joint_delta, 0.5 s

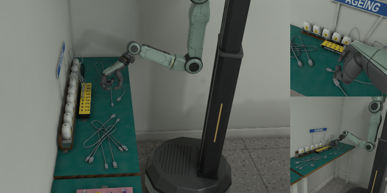R joints -11 -8 119 19 -74 5, 481 187 76, -9 35 -93, 97 25 0, 5, tips 22 39 129, 24 73 131, 8 53 89, -13 48 80. Torso joints 690. Base. Camera 91 1732 1114, 11 -82 -56, -99 -16 4

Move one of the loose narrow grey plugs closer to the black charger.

R500502511498488505501i500500500m500500500r500500500 T465 B500500500
